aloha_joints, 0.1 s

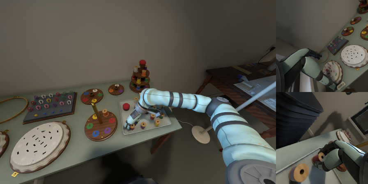R joints 62 61 -56 115 118 -72 -28, 417 -114 30, 0 0 -100, -26 97 0, 20, tips 12 24 104, 20 57 105, 5 56 105. L joints -35 86 89 121 136 -110 59, 349 439 339, -1 0 -100, -100 0 1, 81, tips 13 10 103, 18 -89 104, 3 -90 105. Torso joints 148. Base. Head -20 31. Camera 211 -30 519, 64 -29 -71, -33 -94 9
[-0.603, 1.496, 1.561, 2.108, 2.378, -1.921, 1.024, 1.00, 0.013, 0.010, 0.103, 0.018, -0.089, 0.104, 0.003, -0.090, 0.105, 1.076, 1.066, -0.979, 2.009, 2.051, -1.260, -0.491, 0.25, 0.012, 0.024, 0.104, 0.020, 0.057, 0.105, 0.005, 0.056, 0.105, 0.148, 0.000, 0.000, 0.000, -0.346, 0.546]

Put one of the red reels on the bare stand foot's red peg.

[-0.603, 1.496, 1.561, 2.108, 2.378, -1.921, 1.024, 1.00, 0.013, 0.010, 0.103, 0.018, -0.089, 0.104, 0.003, -0.090, 0.105, 1.076, 1.066, -0.979, 2.009, 2.052, -1.260, -0.491, 0.07, 0.014, 0.039, 0.100, 0.019, 0.048, 0.103, 0.005, 0.050, 0.103, 0.148, 0.000, 0.000, 0.000, -0.345, 0.546]
